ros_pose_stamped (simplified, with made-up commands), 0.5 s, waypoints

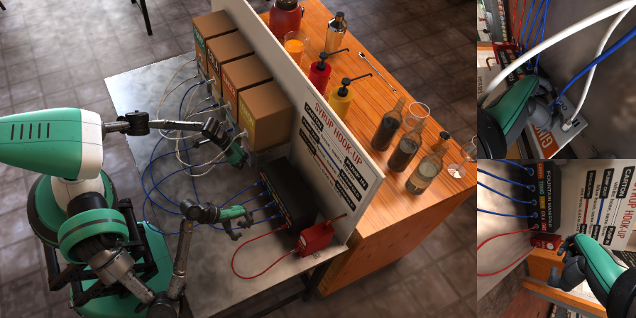R 497 -337 1015, 29 -67 -68, 92 40 -1, 15, tips 17 26 107, 17 68 108, 7 44 74, -10 40 66, -21 39 59. L 649 33 857, 62 18 -76, 5 96 27, 2, tips 17 -35 107, 19 -59 108, 7 -46 63, -10 -44 56, -22 -42 51. Base. Camera 275 -785 2192, 22 51 -83, 91 -41 0
right_pose: {position: {x: 0.4969, y: -0.3372, z: 1.0146}, orientation: {x: 0.500, y: 0.769, z: -0.221, w: 0.332}}
right_gripper: {position: 0.0150}
right_thumb: {thumb_x: 0.0173, thumb_y: 0.0260, thumb_z: 0.1069}
right_index: {index_x: 0.0170, index_y: 0.0684, index_z: 0.1079}
right_middle: {middle_x: 0.0066, middle_y: 0.0436, middle_z: 0.0744}
right_ring: {ring_x: -0.0097, ring_y: 0.0399, ring_z: 0.0659}
right_little: {little_x: -0.0212, little_y: 0.0389, little_z: 0.0593}
left_pose: {position: {x: 0.6494, y: 0.0326, z: 0.8567}, orientation: {x: 0.070, y: 0.936, z: 0.120, w: 0.324}}
left_gripper: {position: 0.0023}
left_thumb: {thumb_x: 0.0172, thumb_y: -0.0352, thumb_z: 0.1069}
left_index: {index_x: 0.0192, index_y: -0.0593, index_z: 0.1081}
left_middle: {middle_x: 0.0066, middle_y: -0.0456, middle_z: 0.0626}
left_ring: {ring_x: -0.0099, ring_y: -0.0436, ring_z: 0.0561}
left_little: {little_x: -0.0223, little_y: -0.0415, little_z: 0.0510}
base: {forward: 0.0000, left: 0.0000, turn_left: 0.000}

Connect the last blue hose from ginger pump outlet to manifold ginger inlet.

right_pose: {position: {x: 0.4971, y: -0.3370, z: 1.0146}, orientation: {x: 0.500, y: 0.769, z: -0.221, w: 0.332}}
right_gripper: {position: 0.0149}
right_thumb: {thumb_x: 0.0172, thumb_y: 0.0259, thumb_z: 0.1069}
right_index: {index_x: 0.0175, index_y: 0.0689, index_z: 0.1076}
right_middle: {middle_x: 0.0066, middle_y: 0.0436, middle_z: 0.0746}
right_ring: {ring_x: -0.0097, ring_y: 0.0399, ring_z: 0.0660}
right_little: {little_x: -0.0216, little_y: 0.0387, little_z: 0.0588}
left_pose: {position: {x: 0.6574, y: 0.0319, z: 0.8559}, orientation: {x: 0.048, y: 0.929, z: 0.130, w: 0.344}}
left_gripper: {position: 0.0000}
left_thumb: {thumb_x: 0.0206, thumb_y: -0.0580, thumb_z: 0.0916}
left_index: {index_x: 0.0225, index_y: -0.0380, index_z: 0.0930}
left_middle: {middle_x: 0.0066, middle_y: -0.0456, middle_z: 0.0627}
left_ring: {ring_x: -0.0100, ring_y: -0.0437, ring_z: 0.0560}
left_little: {little_x: -0.0220, little_y: -0.0415, little_z: 0.0510}
